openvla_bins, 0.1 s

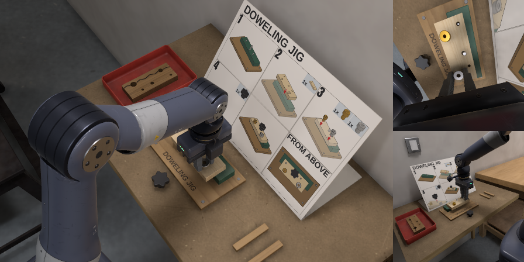R 17 69 1156, 0 57 82, 82 -48 33, 23. Base. Camera 1055, 0 -58 -82

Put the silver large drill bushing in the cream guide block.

128 127 127 128 128 128 0 128 128 128
